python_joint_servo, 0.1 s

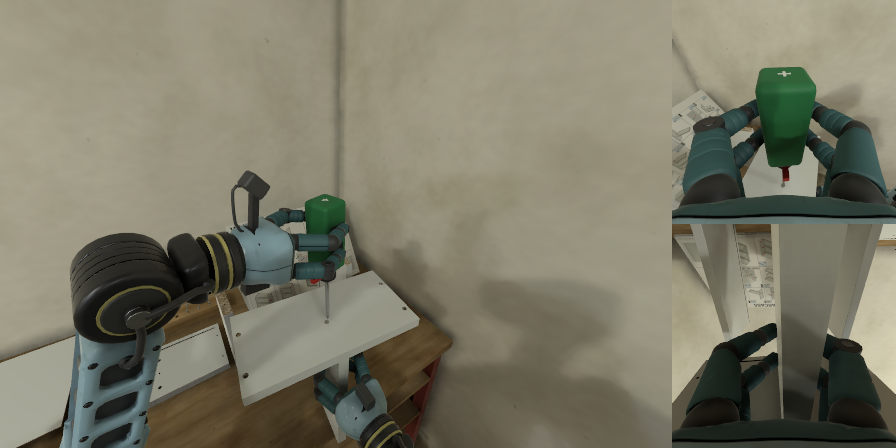R joints -13 37 -39 134 -60 -36 -15, 444 -85 186, 95 30 0, -30 95 0, 10, tips 19 -11 130, 19 15 130, -19 15 131, -19 -11 129. L joints 45 1 -28 126 -137 78 -84, 447 -85 454, 48 -86 -19, -87 -49 -1, 34, tips 19 24 130, 19 -26 130, -19 -25 130, -19 25 131. Torso joints 749. Base. Head -14 28. Camera 143 -23 637, 86 -21 -47, -24 -97 0
right.servo_j([-0.235, 0.651, -0.686, 2.347, -1.045, -0.623, -0.255])
right.gripper.move(0.010)
right.move_thumb(0.019, -0.011, 0.130)
right.move_index(0.019, 0.015, 0.130)
right.move_middle(-0.019, 0.015, 0.131)
right.move_ring(-0.019, -0.011, 0.129)
left.servo_j([0.794, 0.019, -0.480, 2.202, -2.386, 1.369, -1.463])
left.gripper.move(0.034)
left.move_thumb(0.019, 0.024, 0.130)
left.move_index(0.019, -0.026, 0.130)
left.move_middle(-0.019, -0.025, 0.130)
left.move_ring(-0.019, 0.025, 0.131)
torso.move(0.749)
base.move(0.000, 0.000, 0.000)
head.move(-0.245, 0.485)

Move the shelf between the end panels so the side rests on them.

right.servo_j([-0.238, 0.654, -0.686, 2.348, -1.048, -0.619, -0.251])
right.gripper.move(0.000)
right.move_thumb(0.019, 0.023, 0.108)
right.move_index(0.019, -0.034, 0.073)
right.move_middle(-0.019, -0.037, 0.075)
right.move_ring(-0.019, 0.036, 0.074)
left.servo_j([0.874, -0.005, -0.462, 2.172, -2.368, 1.410, -1.432])
left.gripper.move(0.019)
left.move_thumb(0.019, -0.017, 0.104)
left.move_index(0.019, 0.029, 0.085)
left.move_middle(-0.019, 0.030, 0.084)
left.move_ring(-0.019, -0.030, 0.084)
